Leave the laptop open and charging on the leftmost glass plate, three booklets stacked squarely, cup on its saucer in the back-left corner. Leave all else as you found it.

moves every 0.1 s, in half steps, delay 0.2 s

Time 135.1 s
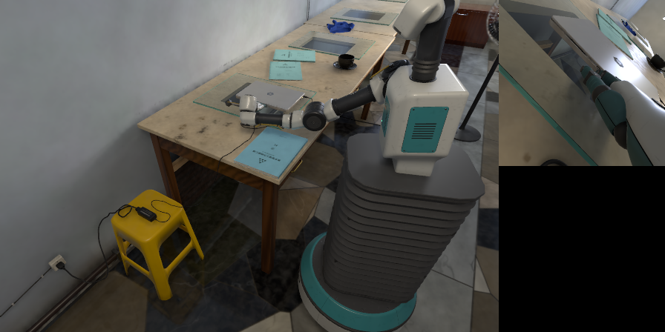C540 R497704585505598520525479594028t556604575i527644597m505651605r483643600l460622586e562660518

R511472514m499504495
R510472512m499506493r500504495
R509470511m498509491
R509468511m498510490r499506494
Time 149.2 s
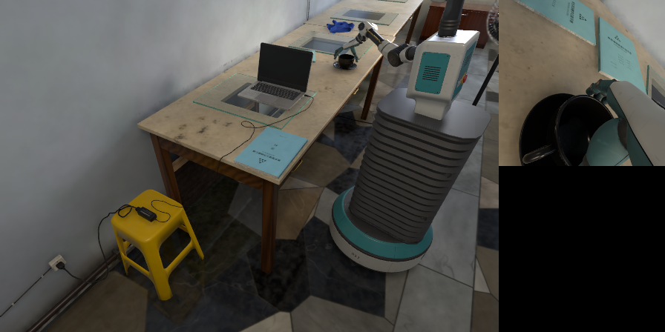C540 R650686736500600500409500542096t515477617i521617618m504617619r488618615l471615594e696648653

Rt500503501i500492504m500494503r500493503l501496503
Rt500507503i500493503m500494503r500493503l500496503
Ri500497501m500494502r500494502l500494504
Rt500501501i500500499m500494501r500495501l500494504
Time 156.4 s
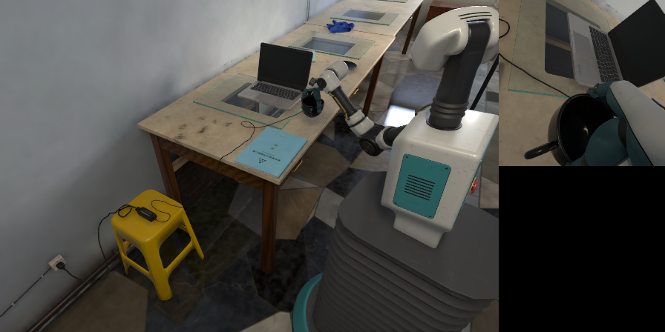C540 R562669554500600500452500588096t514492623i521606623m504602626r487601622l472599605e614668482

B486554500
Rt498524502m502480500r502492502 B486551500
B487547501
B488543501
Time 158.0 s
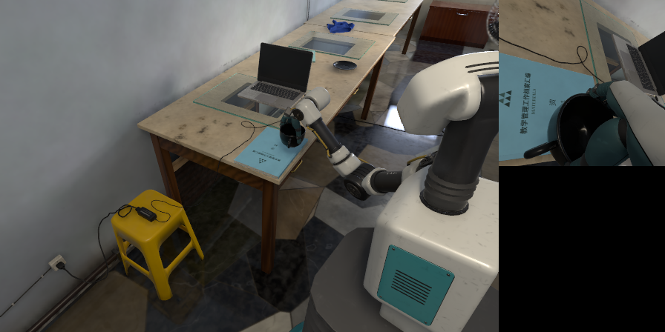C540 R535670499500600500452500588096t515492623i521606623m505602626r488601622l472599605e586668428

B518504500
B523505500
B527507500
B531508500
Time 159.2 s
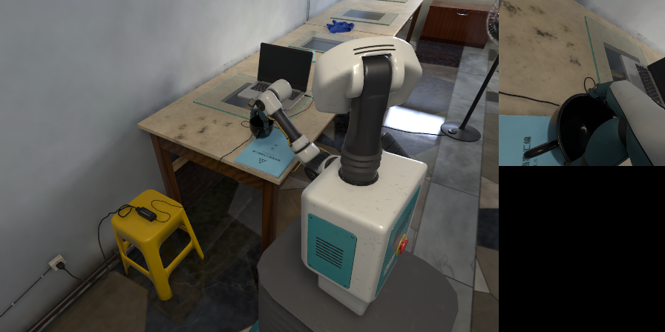C540 R502670516500600500452500588096t515492623i521606623m505602626r488601622l472599605e553668445

B552512501
B552512500
B550512500
B549511500
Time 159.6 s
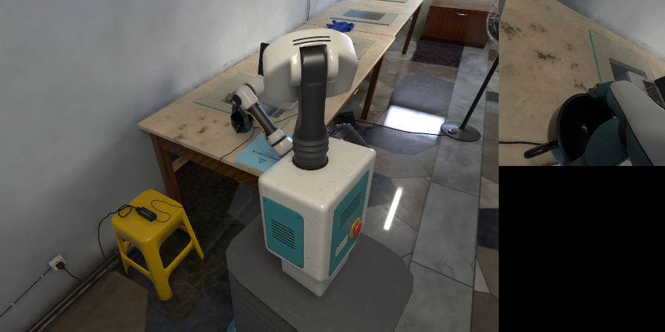C540 R479670528500600500452500587096t515492623i521606623m504602626r487601622l472599605e528668458

B548511500
B546511500
B542510500
B538509500
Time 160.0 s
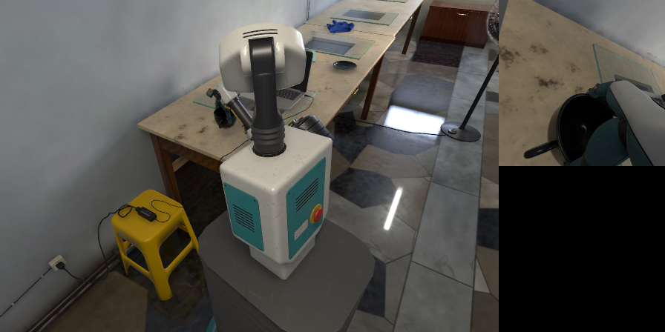C540 R463669537500600500452500587096t515492623i521606623m504602626r487601622l472599605e515668465

B534508500
B530507500
B526506500
B521505500
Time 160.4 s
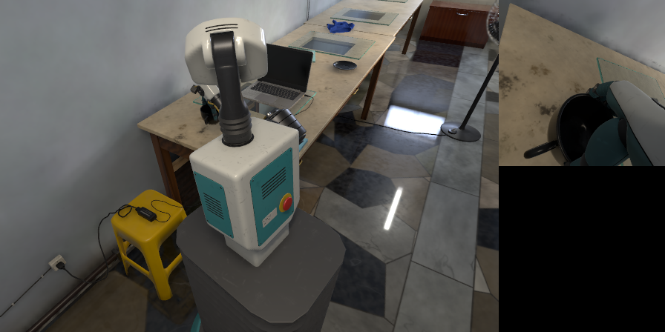C540 R448670545500600500452500587096t515492623i521606623m504602626r487601622l472599605e500668473

B516503500
B510502500
B505501500
hold
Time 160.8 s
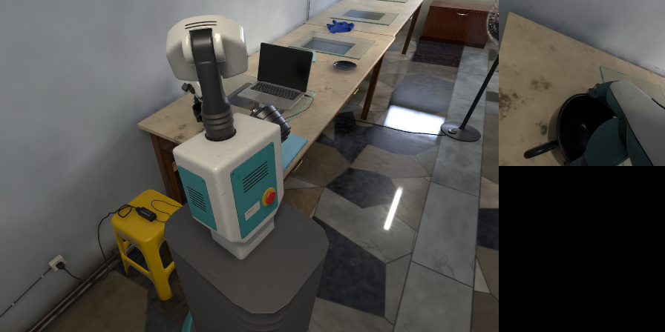C540 R439670549500600500452500587096t515492623i521606623m504602626r487601622l472599605e491668478

hold
hold
hold
R491504541
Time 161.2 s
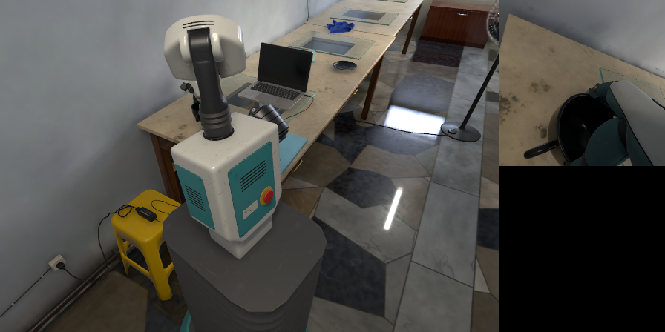C540 R438669550500600500452500587096t515492623i521606623m504602626r487601622l472599605e490668478

R485510585500502500500
R483514612
R484516609
R483524593503502501500
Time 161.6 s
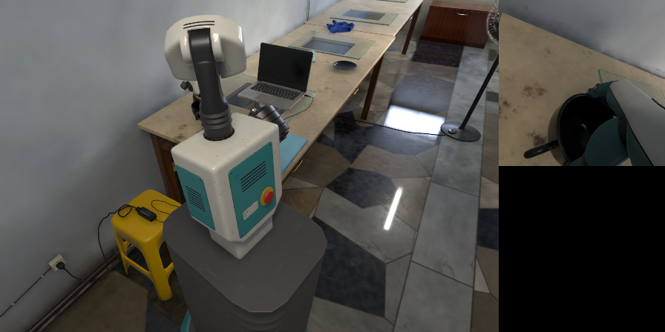C540 R436672561500600499452501588096t515492623i521606623m504602626r487601622l472599605e484661483

R482532577
R484540550
R489542528
R495540508t497526502r502495501
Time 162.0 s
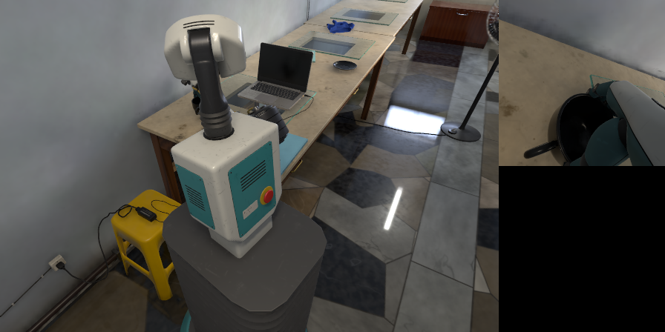C540 R433678579500600499453501588096t515492623i521606623m504602626r487601622l472599605e476649488

R500532500502502499500
R501518497
hold
hold
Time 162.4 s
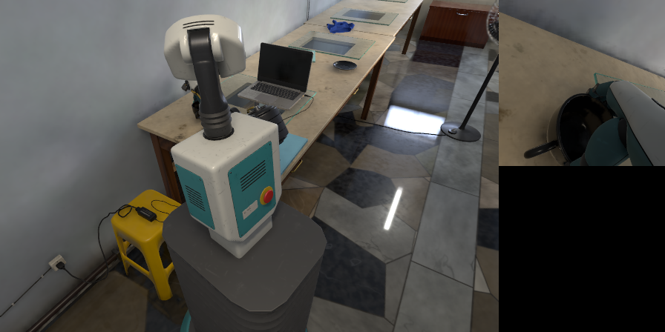C540 R432686582500600500453500588096t515492623i521606623m504602626r488601622l472599605e475649488

hold
R501500497t498515502i499488503m501489501r501497501l500501500
Rt500503501i500498501m500498501r500499500
Rt500498500i500502499m500502500r500502500l500501499
Rt500497500i500503498m500503499r500504500l500503499
Rt500495499i499507495m500508497r500508497l500507496
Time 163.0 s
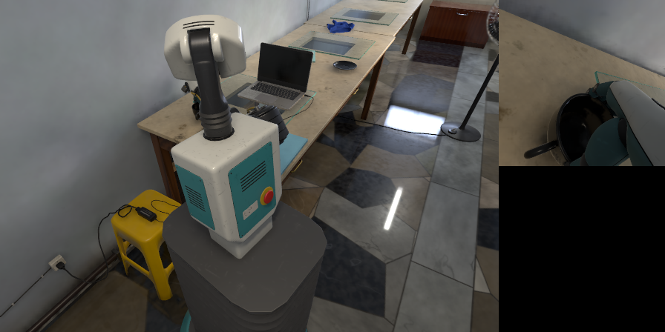C540 R432687582500600500454500589096t516491623i521607623m504603626r488602622l472600605e475649488

Rt500486493i499518487m500516491r500513493l500517488
Rt499481487i500519486m500515491
Rt498486490i500511493r500510494
Rt499496496i500500501r500508495l500504496
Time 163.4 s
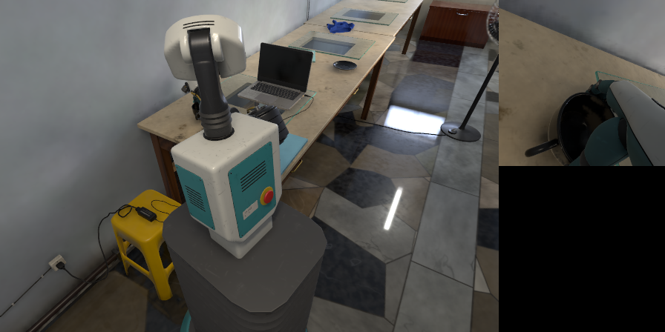C540 R432688582500600500454500589096t515478619i521620614m504615620r487613618l472612597e475649488

Rt498502501i500494506
Rt501503502
Rt501502501
R501482497
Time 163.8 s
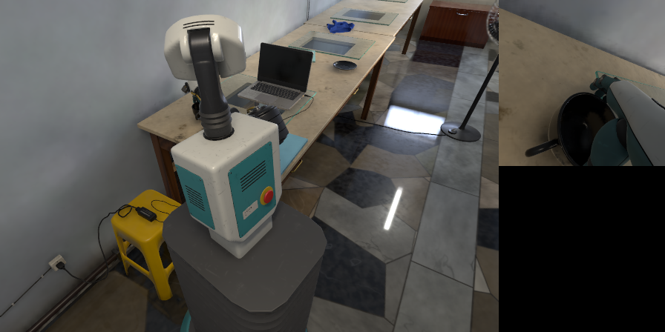C540 R432687582500600500454500589096t514470613i521623613m504622616r487622612l472617592e475649488

R501452497
R501420497
R501406494
R501418494
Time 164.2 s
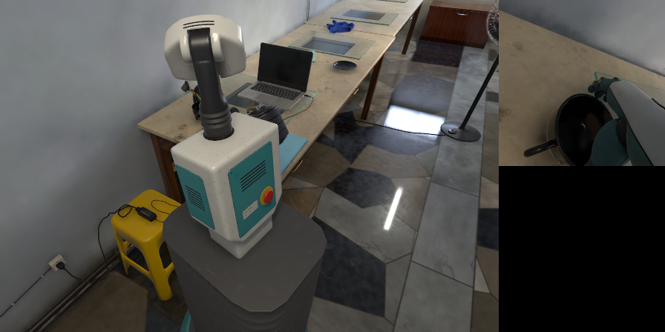C540 R432684582500600500454500589096t515472614i521621614m504622616r487622612l472617592e475648488

R501450497
hold
hold
hold
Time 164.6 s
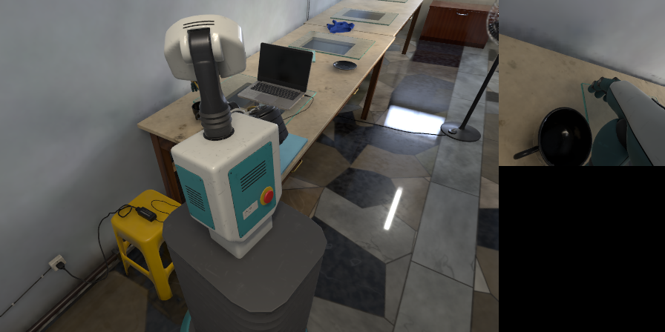C540 R432670582500600500454500589096t515472614i521621614m504622616r487623612l472617592e474643490

hold
B496499499
B489496496
B479493492
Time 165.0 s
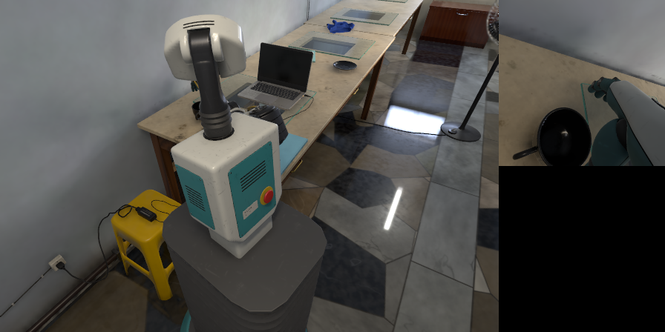C540 R432670582500600500454500589096t515472614i521621614m504622616r487623612l472617592e473643490

R508492495501500502500 B469490489
B460487486
B453485484
B446483481
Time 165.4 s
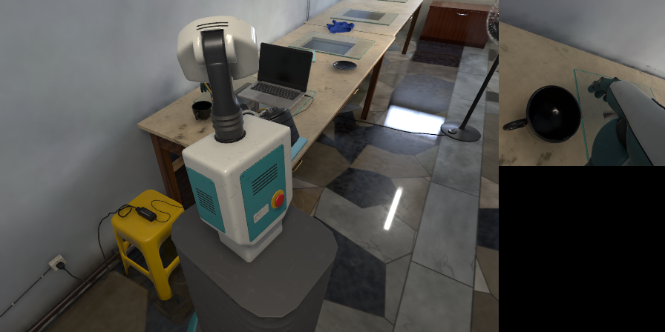C540 R450670579500600500456500590096t515472614i521621614m504622616r487623612l472617592e490644485

B442482480
B440480478
B438480478
B436480477
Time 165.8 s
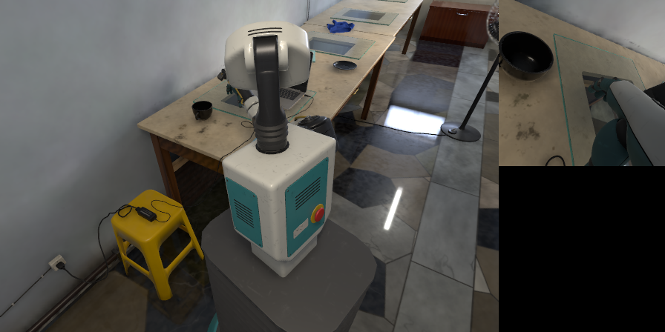C540 R480670571500600500461500592096t515472614i521621614m504622616r487623612l472617592e511644477

B438481478
B442481479
B447483481
B453485483
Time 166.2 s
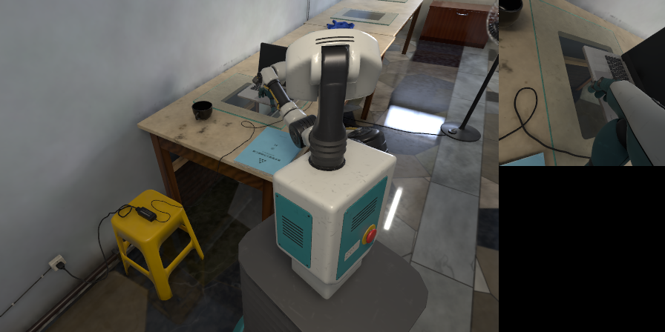C540 R522670558500600500467500595096t515472614i521621614m504622616r487623612l472617592e549643461

B460487485
B469490489
B478493492
B487496496
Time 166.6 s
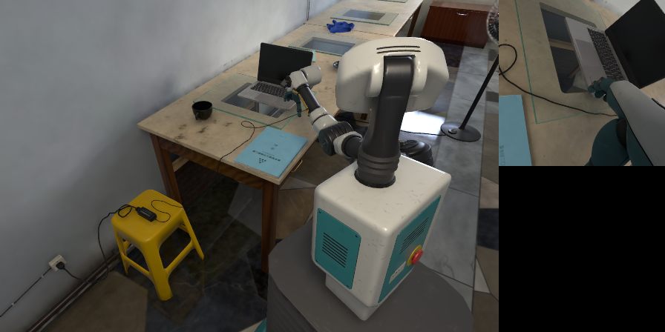C540 R544670550500600500471500596096t515472614i521621614m504622616r487623612l472617592e565643453

B496497498
B502496500
B504491500
B505486500
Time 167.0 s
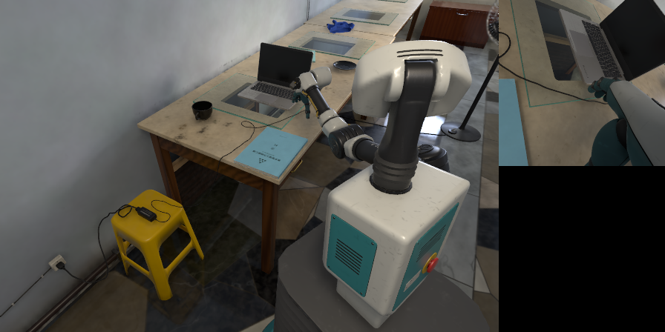C540 R550670548500600500472500596096t515472614i521621614m504622616r487623612l472617592e573643450

B507481500
B509476500
B511470500
B512466500
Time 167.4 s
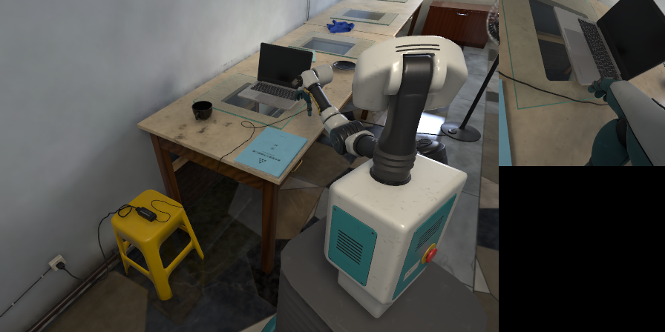C540 R554670554500600500472500596096t515472614i521621614m504622616r487623612l472617592e576643454

B514462500
B515458500
B517454500
B518450500
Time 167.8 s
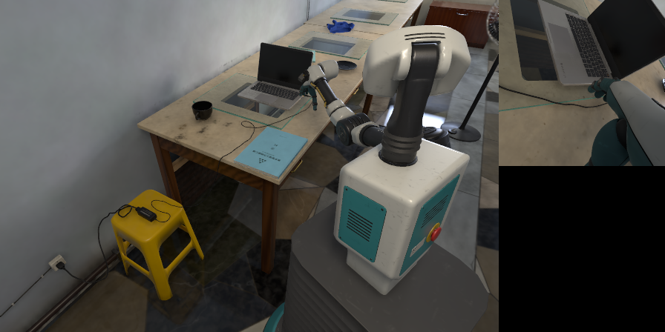C540 R563670567500600500472500596096t515472614i521621614m504622616r487623612l472617592e584643466

B520446500
B521443499
B522440499
B523437500
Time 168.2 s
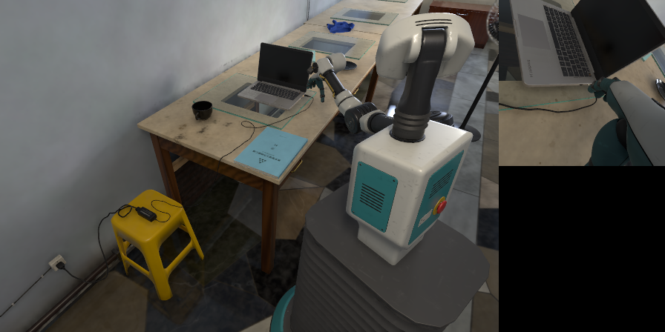C540 R577670589500600500473500596096t515472614i521621614m504622616r487623612l472617592e599643490

B524435500
B525432500
B525431499
B526429499
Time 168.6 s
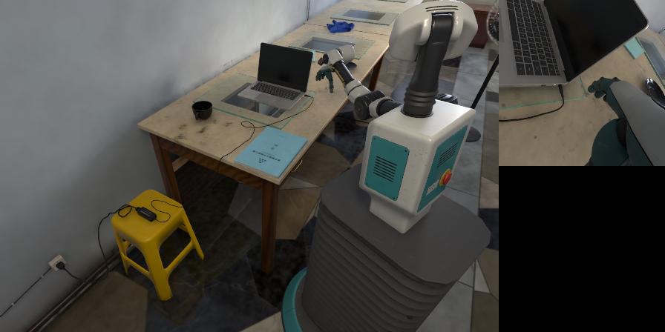C540 R592670613500600500473500596096t515472614i521621614m504622616r487623612l472617592e615643515

B527428499
B527428500
B527427500
B527427500
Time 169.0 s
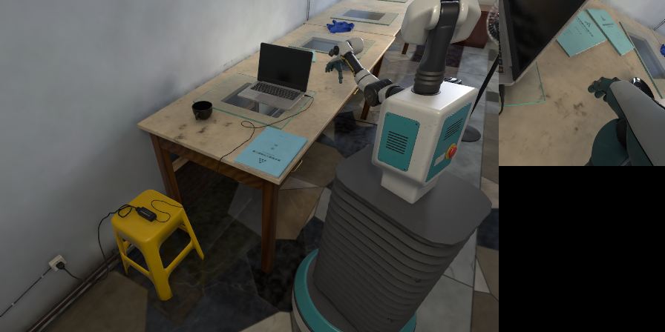C540 R610670640500600500473500596096t515472614i521621614m504622616r487623612l472617592e632643542

B526428500
B525429500
B526429499
B526431499
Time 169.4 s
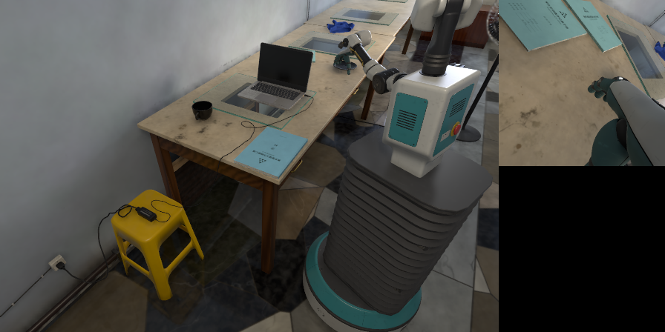C540 R626670665500600500473500596096t515472614i521621614m504622616r487623612l472617592e645643562

B524434499
B523436500
B523438500
B522441500
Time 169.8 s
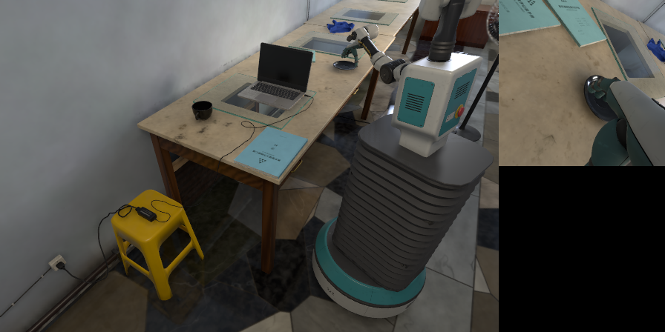C540 R643670690500600500473500596096t515472614i521621614m504622616r487623612l472617592e662643588

B521444500
B519448500
B518450500
B517454499
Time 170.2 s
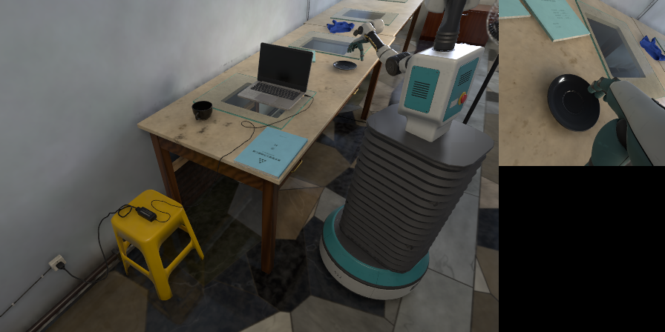C540 R657670712500600500473500596096t515472614i521621614m504622616r487623612l472617592e677643611

B515458499
B513463500
B512468500
B511473500
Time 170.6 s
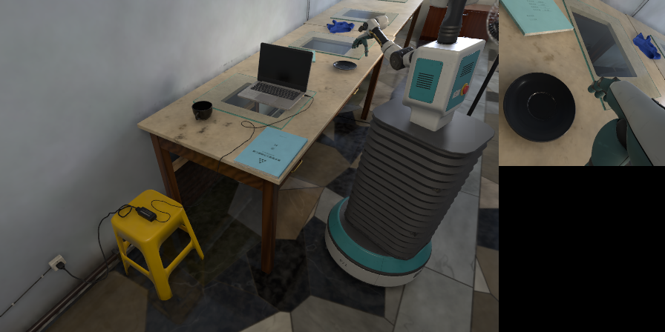C540 R668670729500600500473500596096t515472614i521621614m504622616r487623612l472617592e689643629

B509477500
B506482500
B504487500
B503492500
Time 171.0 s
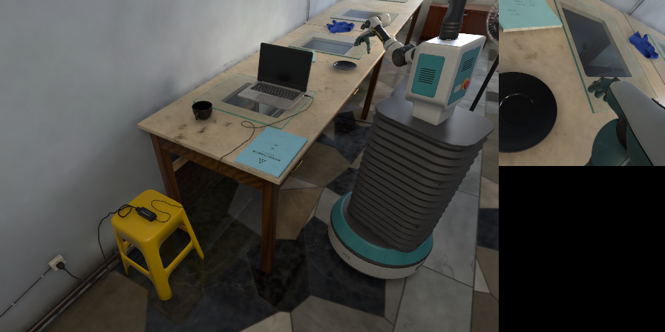C540 R674670739500600500473500596096t515472614i521621614m504622616r487623612l472617592e695644639

hold
hold
hold
hold
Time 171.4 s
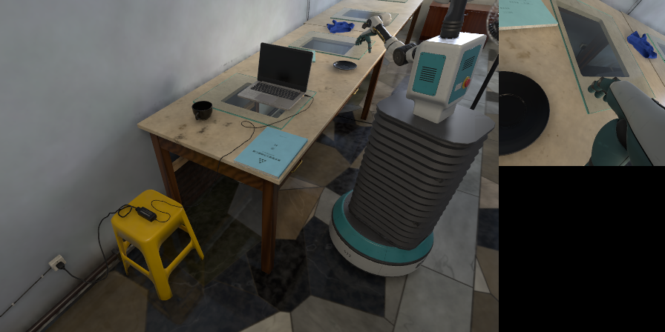C540 R676670742500600500473500596096t515472614i521621614m504622616r487623612l472617592e698644643

hold
hold
hold
hold
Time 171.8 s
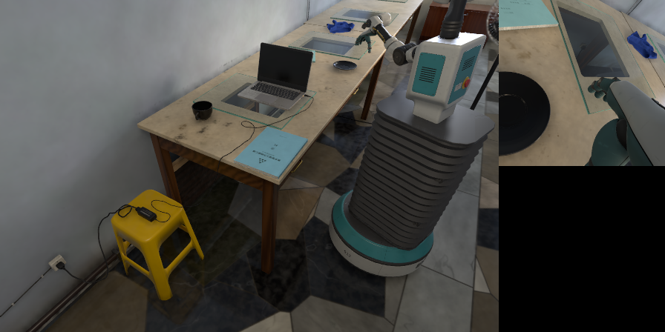C540 R676670742500600500473500596096t515472614i521621614m504622616r487623612l472617592e698643643

hold
Rt500501501i500499501
Rt500504503i501495504m500497502r500488504l500499501
Rt501509506i502490507m501492505r500452503l501477512
Rt501512508i503486509m502488508r502424477l505439506
Rt500512506m502488507r502436457l507426477
Rt500508504r503467454l505449456
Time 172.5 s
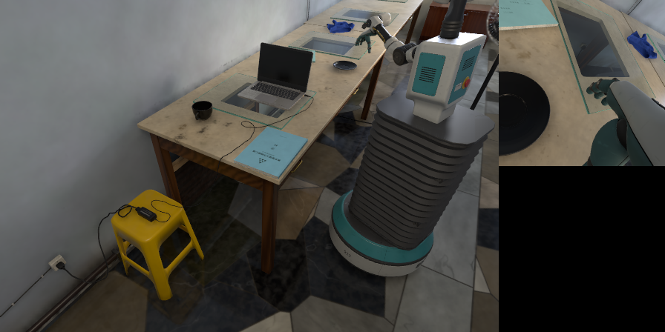C540 R676670742500600500473500596096t515476617i522617618m504619618r487605617l472612597e698643643

Rl503481462
Rl501498485
Rr500499497l501500498
Rl501500498
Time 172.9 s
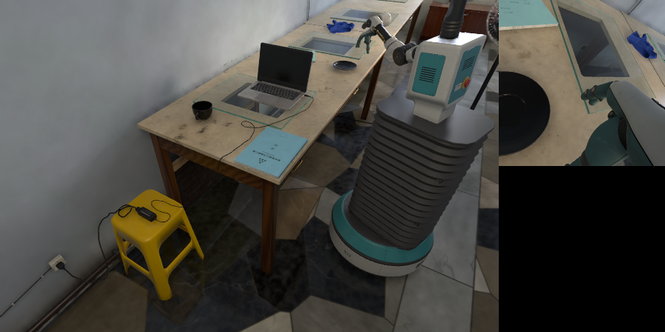C540 R676670742500600500473500596096t515487623i524606624m506607625r490541570l478539565e698643643

Rr500500498
R502496499506500501500t499508501i500488501m500490500r500500499l500501497
R507496500519496504500t499511501i500484501m500487500
R513498501530494507500t500513501i500486501m500487501
R513498494537490510500t500512500i500488500m500487501
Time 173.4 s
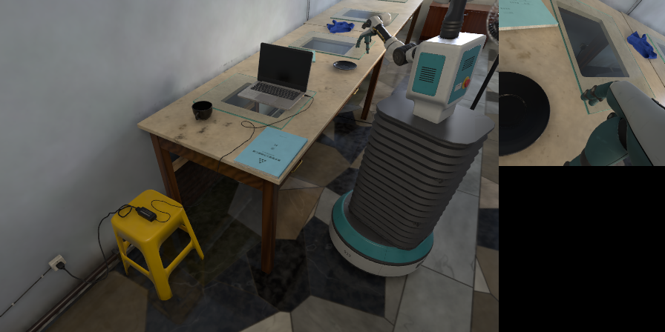C540 R676670742499600503473497596093t515492624i524599625m506602625r490540566l479539560e699646642

R509498487539488509500t500512500i500488500m500488500
R501500476537486510500t500513500i500489500m500488500
R495504465535484511500t500513500i500488500m500488500
R490508454535480511500t500511500i500488500m500488500
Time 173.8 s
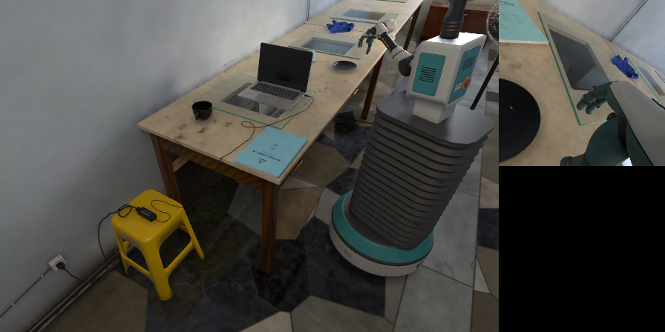C540 R678670742494597524468475591065t515506624i524584626m506587626r490540566l479539559e708658637

R484512441532478513500t500510500i500488500m500488500
R476516425528474515500t500509500i500494500
R472520411524472516500t500509500i500496500m500495500
R469522402518472517500t500503500m500496500
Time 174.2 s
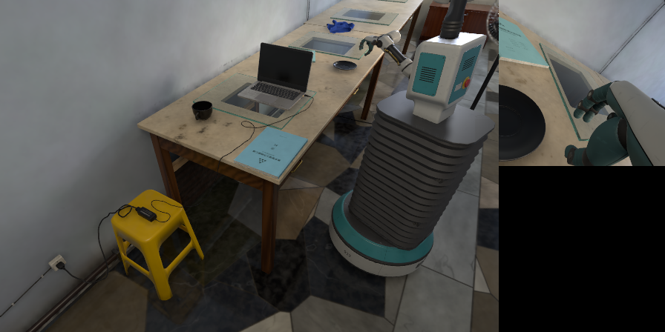C540 R676672735482588545460452578036t515520624i524569626m506572625r490540566l479539559e723670626

R470520408512476519500m500499500
R480512439506484513500t501509498i499495499m500494499r500500499l500500499
Rt500502500i500500499m500499500r501500500l500499500
Ri500501500r501500500
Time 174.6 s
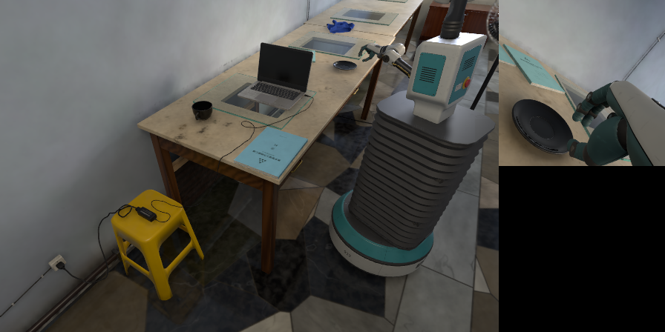C540 R669676717464578551454437562025t515526625i524565626m506566626r490540566l479539559e737677612

Rr500500501
hold
hold
R496520505
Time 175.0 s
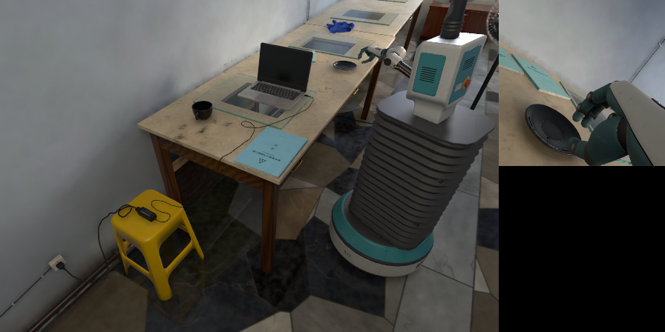C540 R668676714460577551453436561021t515529624i524565625m506565625r491540566l478539559e739678610

R490546514
R488564519
R488558519
R486546518
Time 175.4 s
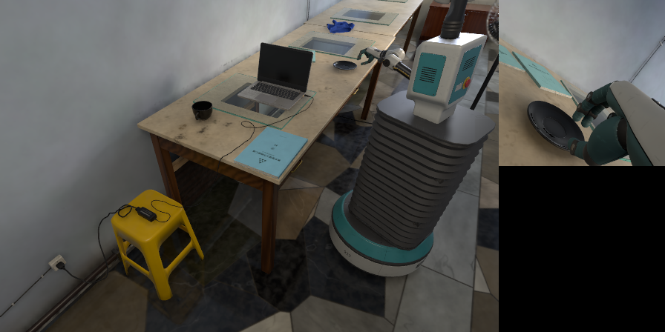C540 R667683716460577550453436561022t515528625i524565625m506565625r490540566l478539559e735680609

R484532520
R484522520
R483514518
R485506517
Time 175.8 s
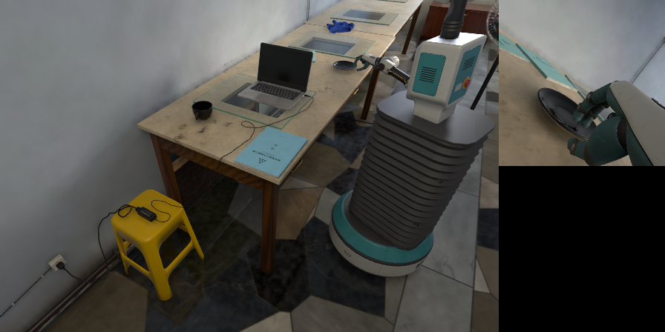C540 R665692720460577551453436561022t515528625i524565625m506565625r490540566l478539559e729681610

R485498514
R491496508
hold
hold
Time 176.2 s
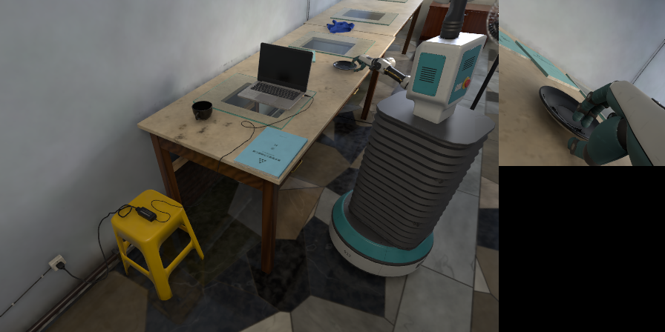C540 R662694724460577551453436561021t515529624i524565625m506565625r490540566l478539559e724680613

hold
Rt500505500i500495500m500495500
hold
Rt500505500i500494500m500495500
Rt500500499i500494500m500495500
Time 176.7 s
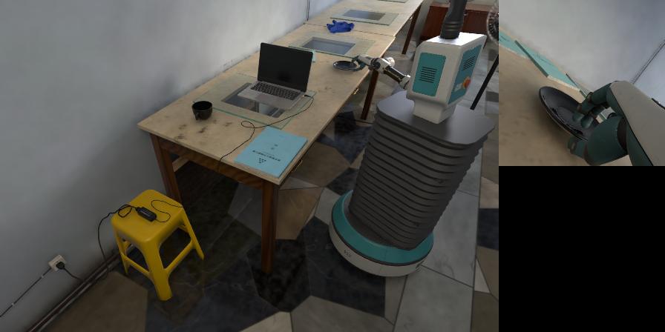C540 R661694725460577551453436561018t515530625i524563626m506563626r490540566l478539559e723680613

Rt500499500i500494500m500495500
Ri500494500m500494500
Ri500494500m500494500
Rt500502500m500497500
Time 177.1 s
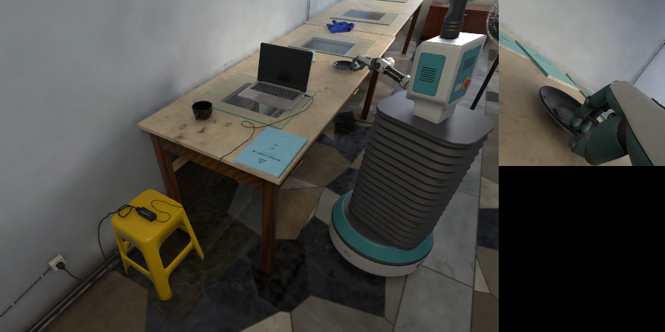C540 R661694725460577551453436561010t515531625i524555626m506556626r490540566l478539559e723680613

Rt501512497i499495498m500496498r500500499l501501499
Rt502524492i497490495m499491494r500500497l501501498
Rt504533485i496485492m499486491l501500497
Rt504533484i495483491m499485491r500500497l501500497
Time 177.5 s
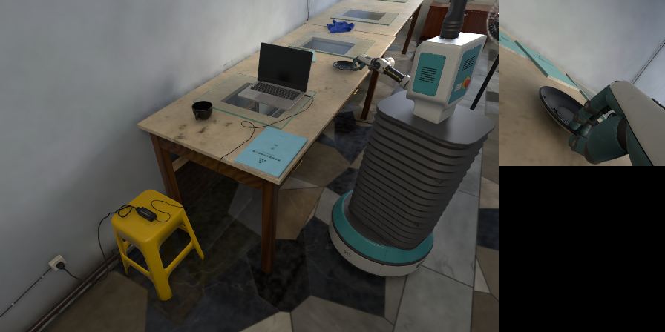C540 R661694725460577551453436561003t515534624i524551625m506552625r490540566l479539559e723680613

Rr500500497
R501498497r500500497l500500498
Ri496485493r500500497l500500498
Rr500500497l500500498
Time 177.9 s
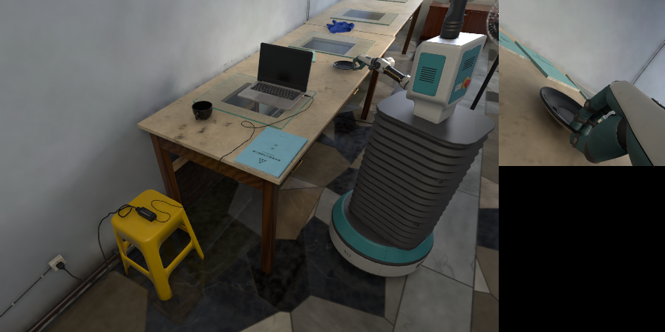C540 R661694725460576551453435560000t515535624i524550624m505551624r490540562l479539556e723680613

hold
R499490498i494486493m499487492r500501497l500501498
R497478499
R497466502
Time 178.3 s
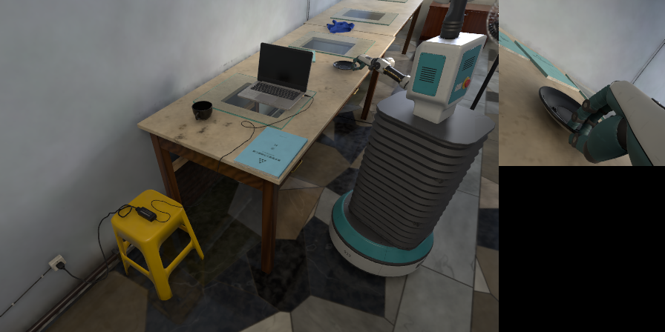C540 R661694725460576551454435561000t516535624i526549625m505550624r490540559l479539553e723680613

R495458503t503532484i501484492r499501499l500501499
R495450503
R493442504
R494434506t502531485i499485492m497487492r500501499l500501499
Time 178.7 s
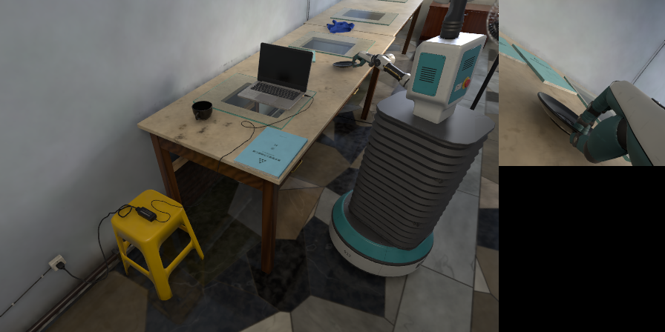C540 R661688726460576551453436561000t515536624i519549624m508550624r490541557l478541552e723679614

R493432504
R495426503t501529486m497485490r500502499
R496412500i495486493
R499402498m498482488
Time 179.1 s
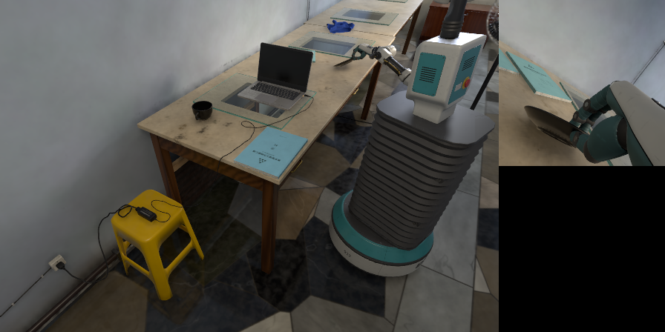C540 R659675727460577550453436561000t515537623i525550625m507552625r490542556l478542551e722676619

R501400494
R503406486502506499500
R505420478502514499500
R505438466501524502500
